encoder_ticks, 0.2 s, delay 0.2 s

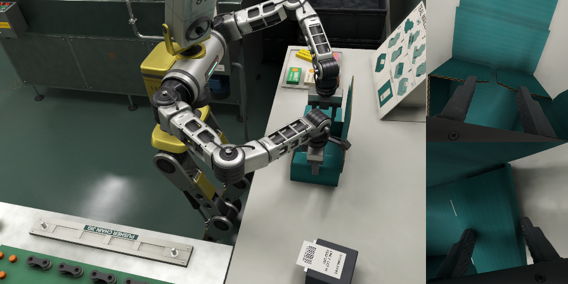R joints 86 35 -88 88 90 -81 48, 496 -122 77, 3 15 -99, 10 -98 -15, 60. L joints 110 20 -120 88 -70 68 -25, 478 84 87, 1 -1 -100, 99 10 1, 53. Torso joints 401. Base. Camera 604 -1016 1072, -33 63 -70, 92 36 -11
3024,2441,1046,3055,3078,1121,2591,60,3298,2277,680,3051,1256,2822,1764,53,401,0,0,2048

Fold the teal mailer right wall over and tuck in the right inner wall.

3012,2449,968,3133,2871,1208,2702,60,3282,2272,672,3043,1253,2817,1759,54,400,0,0,2048
